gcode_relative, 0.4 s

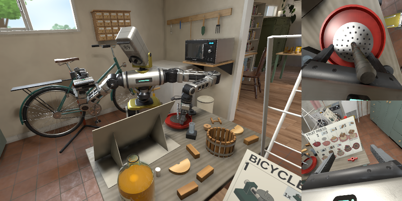R 305 -336 294, 85 34 -41, 35 -93 -3, 110. L 290 221 51, -6 -18 -98, -95 31 0, 103. Base. Camera 1159 -76 570, -92 10 -39, 13 99 -6

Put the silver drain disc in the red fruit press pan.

T2 G91 G1 X-0.1 Y0.2 Z-6.2 A0.0 B0.0 C0.0 S110.0
